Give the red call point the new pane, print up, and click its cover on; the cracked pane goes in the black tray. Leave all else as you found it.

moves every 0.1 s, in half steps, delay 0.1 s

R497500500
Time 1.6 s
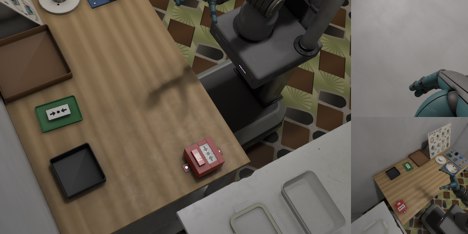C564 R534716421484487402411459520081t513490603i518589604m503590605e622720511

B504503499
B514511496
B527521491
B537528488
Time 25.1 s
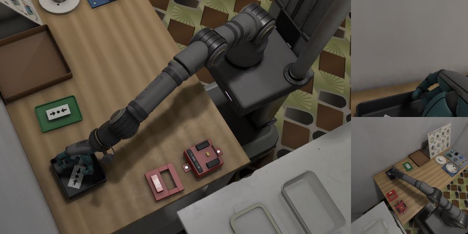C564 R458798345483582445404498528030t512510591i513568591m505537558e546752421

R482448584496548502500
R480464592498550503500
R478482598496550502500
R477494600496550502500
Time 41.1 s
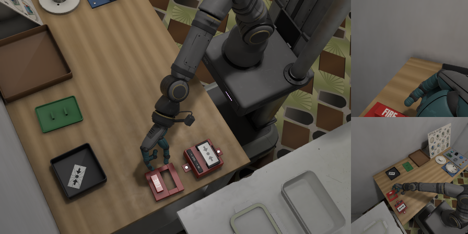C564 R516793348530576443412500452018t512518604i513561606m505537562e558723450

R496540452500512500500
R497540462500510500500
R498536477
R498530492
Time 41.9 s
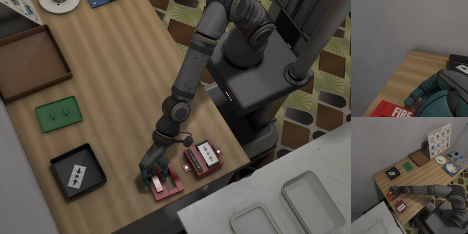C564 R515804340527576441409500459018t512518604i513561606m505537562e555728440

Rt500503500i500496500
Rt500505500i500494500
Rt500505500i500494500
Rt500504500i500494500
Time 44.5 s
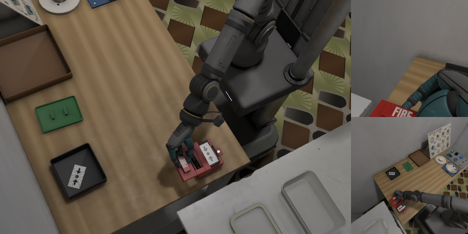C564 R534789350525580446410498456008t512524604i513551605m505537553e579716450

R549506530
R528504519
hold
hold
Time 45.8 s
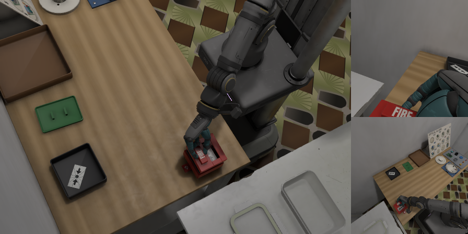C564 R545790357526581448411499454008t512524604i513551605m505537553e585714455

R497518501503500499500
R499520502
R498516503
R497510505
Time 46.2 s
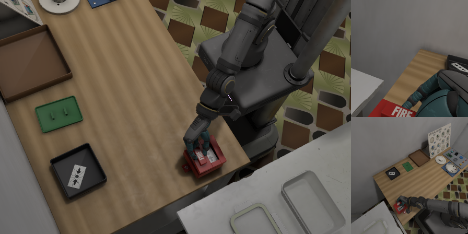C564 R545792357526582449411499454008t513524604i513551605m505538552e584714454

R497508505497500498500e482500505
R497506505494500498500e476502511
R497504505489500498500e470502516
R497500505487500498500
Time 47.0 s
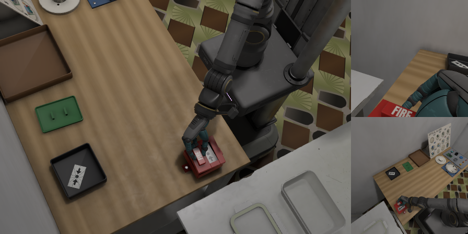C564 R544795357527578443411497454008t514525604i513552605m505538552e578715457

R494504498499500497500
R494508498504500491500
R494510498506500487500t500507498i501493498
Rt501500500i500499500
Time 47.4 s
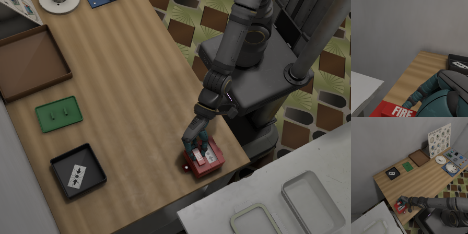C564 R544795357527577442411496454008t514525604i513552605m505538552e576715457

Rt501499500i500501500
Rt501499500i500501500
Rt500498500i500502500
Rt500498500i500503500
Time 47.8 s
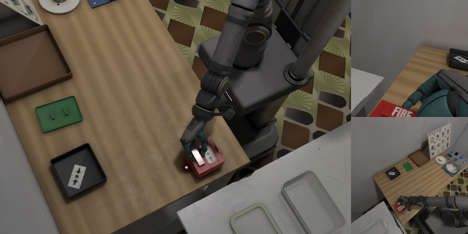C564 R544796357530577444411502454011t513522604i513553605m505538552e574715456

Rt500495500i500506500m500499504
Rm500500505
Ri500504500m500500505
Rt500500501m500500505
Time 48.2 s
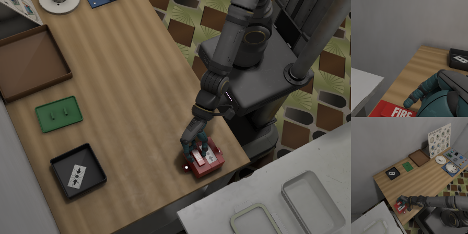C564 R544796357530577444411502454017t513518604i513559605m505537556e574715456

Rt499500501m500499504
Rm500499504
Rm500500502
hold
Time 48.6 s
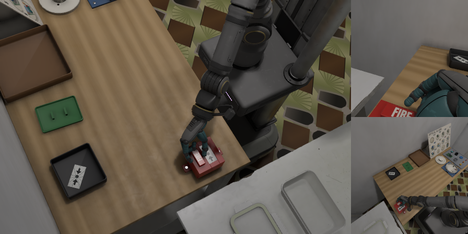C564 R544796357530577444411502454019t513518605i513561605m505537562e574715456

Rm500500501
hold
R499498502t500498500i500502500
R502486501499500502500t500493500i500508500
R507476504497500505500t500490500i500510500
R517478511494498513500
R528490519489498519500
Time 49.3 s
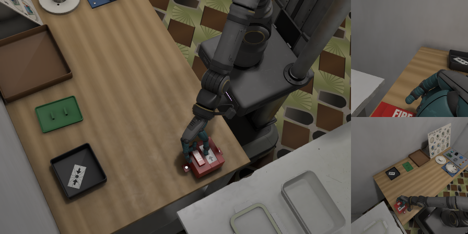C564 R544794357530577443411500454027t512512605i513567606m505536563e576715457

R536500522487496523500
R536504522487496523500
R525502517491496518500
R512502511
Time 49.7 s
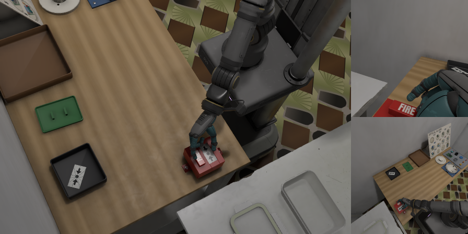C564 R548793359523576440412489453033t512508605i513571605m505536563e581714460

R504504505
R500508500
R500514500
R498516499
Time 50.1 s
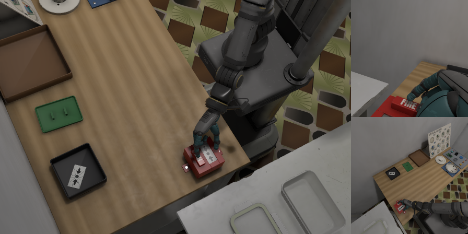C564 R551794361519576437414482453034t512508605i513571605m505536563e581714461

R500516500
R501520498
R502524497
R505526496
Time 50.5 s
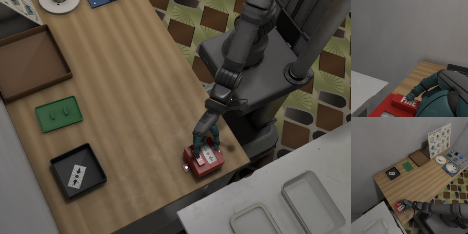C564 R550795361519575437414482452034t515507605i514571605m505536563e584714458

R505526496t495501499i498501500
Rt493501499
Rt492501499
Rt490501500i495501500
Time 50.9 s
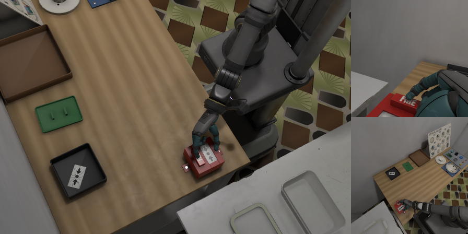C564 R550796361518574436414481453034t518507604i515570605m505536563e587714454

Rt489501500i495502500
Ri496502500
R506514494t488500500i495504500
R506502494t487500500
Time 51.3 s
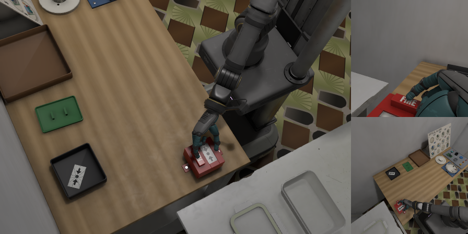C564 R550796361519574436414480453034t517507604i515570605m505536563e587714454

R506496494t486499500i494505500e456500533
Rt487499500i495505500e454502529
Re454504522
Ri501499500e451506520
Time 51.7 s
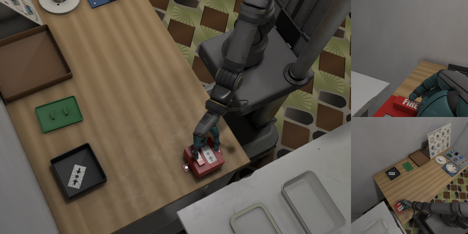C564 R551795360519575437414482453037t512507605i510575605m505536563e581714459

Ri502498500e446510519
Rt492498499i503498500e440514522
Rt493497498i502499500e434520523
Re426526525
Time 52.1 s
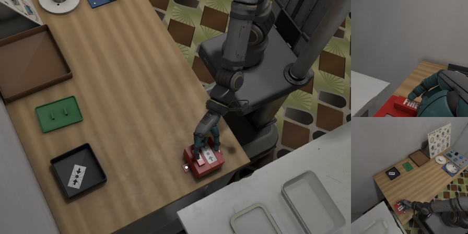C564 R551795360519576437414482453035t511508605i512574605m505536563e572715463

Rt493496498e420532526
Rt494496499e415540527
Rt494496499e412550528
Rt495495499e408560526
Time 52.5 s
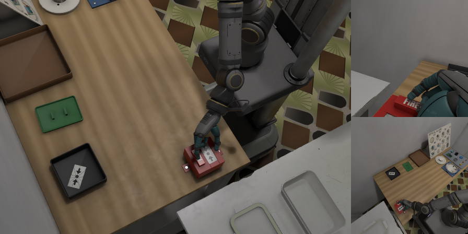C564 R551795360519576437414482453035t510507604i513573605m505536563e560720467

Re408570526
R497494505t495491499i500504500e425564527
R495470511501500498500t496485499i500507500e467534538
R491444525503500495500t496485499e513502557
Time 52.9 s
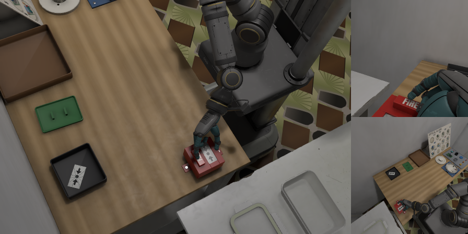C564 R551795360519576437414482453037t510506604i513574605m505536563e546730471

R483424547508500488500t502495500i500504500e544488582
R478416562510500485500t505503501e548498597
R476418568511500483500t505505501e530522599
R478426565509500482500e508540585
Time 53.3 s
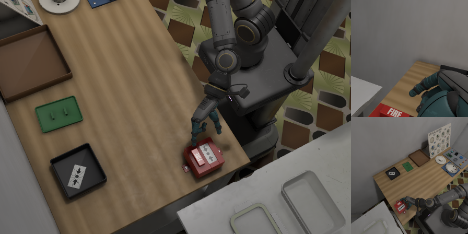C564 R548783368523577441412490453051t510495604i513581605m505536563e550730483

R482440555510498485500t502502500
R487458542508498488500
R493476524
hold
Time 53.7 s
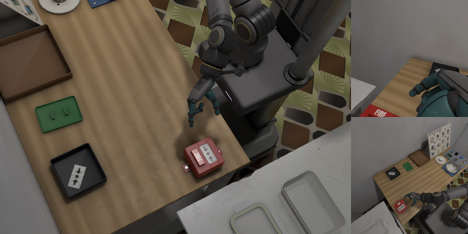C564 R546773377529578445412499452048t513498604i513581605m505536563e551737496

hold
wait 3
R498502499
R497502498
hold
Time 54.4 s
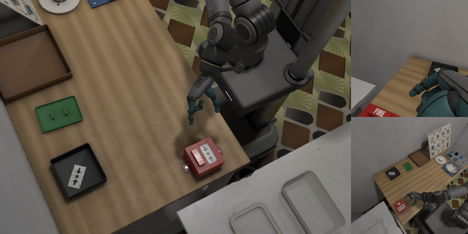C564 R546773378530578445412500452048t513498604i513581605m505536563e550738497

hold
hold
hold
hold
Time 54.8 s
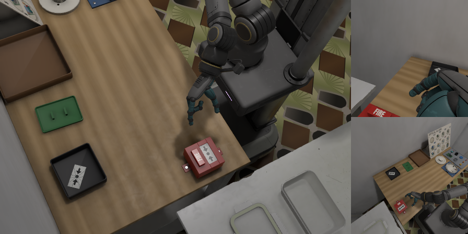C564 R545773378530578445412500452048t513498604i513581605m505536563e550738496

hold
hold
hold
hold
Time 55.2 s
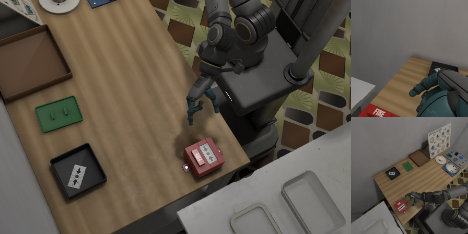C564 R545773378530578445412500452048t513498604i513581605m505536563e550738496

done
